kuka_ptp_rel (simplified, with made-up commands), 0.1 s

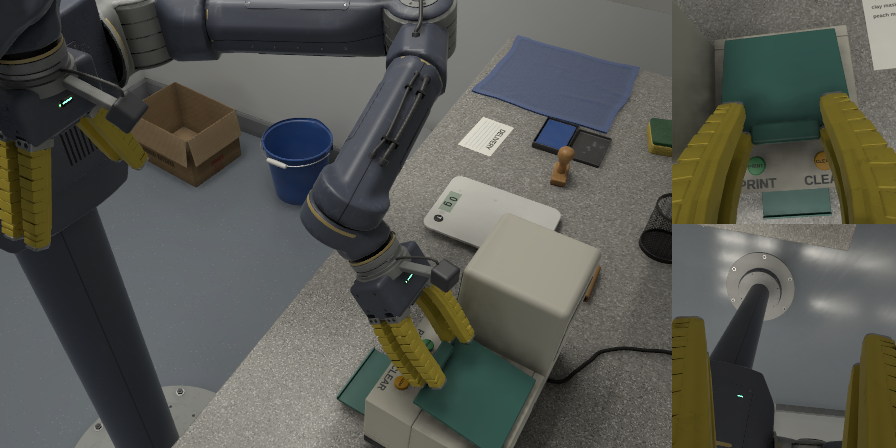R joints 111 28 -65 124 -104 135 -133, 351 -101 398, 0 0 -100, 14 -99 0, 110. L joints 97 29 -103 109 -155 90 -116, 691 108 158, 64 3 -77, 5 -100 0, 58. Camera 854 -337 836, -43 58 -70, 80 59 0

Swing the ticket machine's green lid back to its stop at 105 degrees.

L: PTP_REL {A1 1.02, A2 -0.14, A3 0.46, A4 -1.12, A5 1.56, A6 -0.20, A7 -1.29}
L: GRIP(50.0)
